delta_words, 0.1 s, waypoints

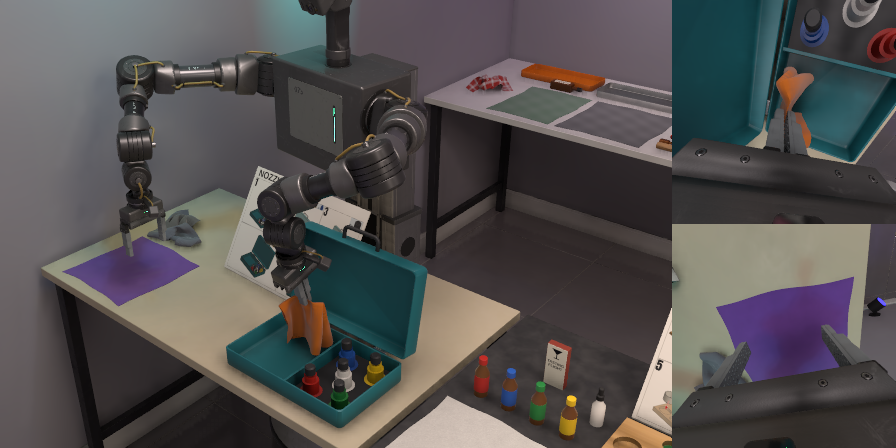R -535 1118 1998, 0 100 0, -66 0 -75, 100. L -92 1081 1661, 17 97 20, -64 26 -72, 3. Base. Camera 1230, -1 47 88, 100 2 0

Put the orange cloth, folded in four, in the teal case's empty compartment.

R right 0 tipaway 0 L left 13 down 18 near 15 tipnear 1 open 2 B500500500
